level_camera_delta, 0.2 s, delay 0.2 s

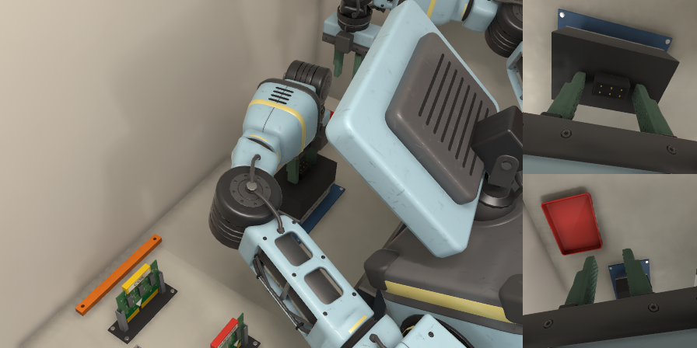R 191 760 1093, 0 100 0, 84 0 -55, 32. L 90 852 896, 1 100 0, 57 -1 82, 58. Base. Camera 964, 1 70 72, 100 -1 0

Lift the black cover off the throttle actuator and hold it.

R500500500500502500500 L500504500500500500460 B500500500
